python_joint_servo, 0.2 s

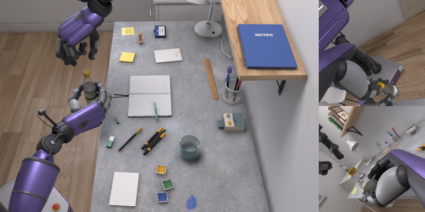R joints -11 17 -29 120 -47 -24 141, 656 -96 907, 62 78 -10, 78 -63 0, 49, tips 27 44 217, 36 119 219, 7 119 219, -22 117 213, -48 119 191. L joints 103 -14 -109 46 133 -114 -147, 666 -78 1077, -2 0 -100, 89 -45 -1, 51, tips 26 -43 218, 42 -121 219, 11 -121 219, -17 -70 116, -38 -68 104. Torso joints 509. Camera 137 -1058 1995, 46 46 -76, 70 -71 -1
right.servo_j([-0.193, 0.300, -0.502, 2.095, -0.815, -0.422, 2.456])
right.gripper.move(0.049)
right.move_thumb(0.027, 0.044, 0.217)
right.move_index(0.036, 0.119, 0.219)
right.move_middle(0.007, 0.119, 0.219)
right.move_ring(-0.022, 0.117, 0.213)
right.move_little(-0.048, 0.119, 0.191)
left.servo_j([1.805, -0.246, -1.906, 0.811, 2.325, -1.992, -2.566])
left.gripper.move(0.051)
left.move_thumb(0.026, -0.043, 0.218)
left.move_index(0.042, -0.121, 0.219)
left.move_middle(0.011, -0.121, 0.219)
left.move_ring(-0.017, -0.070, 0.116)
left.move_little(-0.038, -0.068, 0.104)
torso.move(0.509)

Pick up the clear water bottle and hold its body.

right.servo_j([-0.171, 0.327, -0.526, 2.094, -0.786, -0.424, 2.442])
right.gripper.move(0.035)
right.move_thumb(0.027, 0.072, 0.210)
right.move_index(0.036, 0.102, 0.215)
right.move_middle(0.008, 0.110, 0.216)
right.move_ring(-0.021, 0.113, 0.212)
right.move_little(-0.048, 0.118, 0.191)
left.servo_j([1.813, -0.251, -1.915, 0.830, 2.317, -1.978, -2.567])
left.move_ring(-0.017, -0.071, 0.116)
left.move_little(-0.037, -0.068, 0.105)
